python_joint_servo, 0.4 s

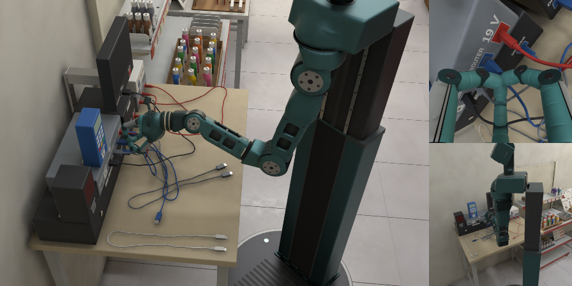R joints 63 6 106 32 -29 150, 374 -447 122, 48 -53 -69, -47 51 -72, 0, tips 0 -5 135, 8 4 139, -8 4 139. Torso joints 689. Base. Camera 957 580 1220, -49 -53 -69, -74 67 1
arm.servo_j([1.092, 0.097, 1.849, 0.553, -0.514, 2.626])
arm.gripper.move(0.000)
arm.move_thumb(0.000, -0.005, 0.135)
arm.move_index(0.008, 0.004, 0.139)
arm.move_middle(-0.008, 0.004, 0.139)
torso.move(0.689)
base.move(0.000, 0.000, 0.000)

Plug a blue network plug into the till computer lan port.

arm.servo_j([1.087, 0.115, 1.799, 0.610, -0.456, 2.569])
arm.gripper.move(0.020)
arm.move_thumb(0.000, 0.008, 0.122)
arm.move_index(-0.021, -0.013, 0.108)
arm.move_middle(0.020, -0.012, 0.109)
